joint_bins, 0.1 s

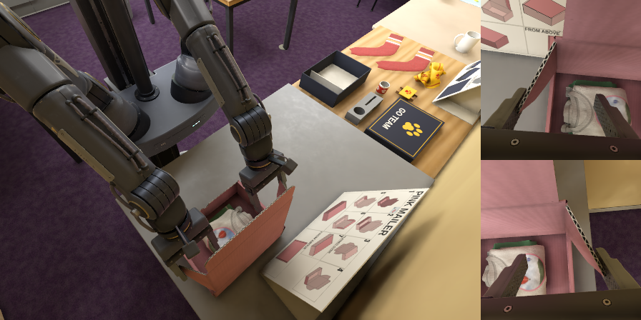R joints -9 33 -10 96 -29 29 20, 578 -224 222, 41 -1 -91, -1 -100 0, 84. L joints -55 58 -47 86 18 34 10, 581 11 223, 41 0 -91, -1 -100 0, 84. Torso joints 592. Base. Camera 729 -251 832, -39 39 -83, 68 73 2

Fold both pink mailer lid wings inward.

119 130 115 128 147 127 113 195 128 128 128 128 128 128 128 194 128 128 128 128
